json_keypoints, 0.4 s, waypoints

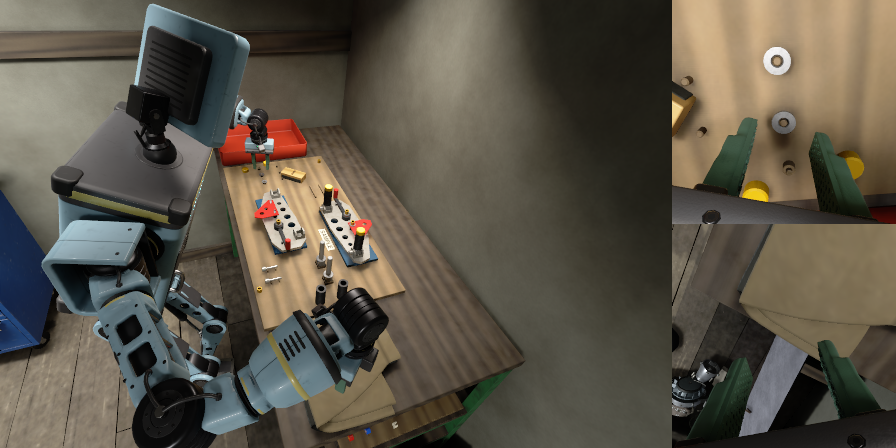R 508 -416 204, 0 0 -100, 52 86 0, 52. L 251 547 69, 0 0 -100, -100 4 0, 42. Base. Camera 401 -733 903, 11 74 -67, 99 -8 9
{"right": {"points": [508.3, -415.7, 323.7, 489.7, -446.6, 203.6, 527.2, -384.6, 203.8]}, "left": {"points": [250.1, 547.5, 189.5, 219.4, 548.3, 69.4, 281.6, 546.0, 69.6]}, "base": [0.0, 0.0, 0.000]}

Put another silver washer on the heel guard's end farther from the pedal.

{"right": {"points": [508.3, -415.6, 323.8, 489.7, -446.5, 203.7, 527.2, -384.4, 203.9]}, "left": {"points": [250.1, 550.7, 154.2, 219.4, 551.6, 34.2, 281.6, 549.3, 34.3]}, "base": [0.0, 0.2, 0.000]}
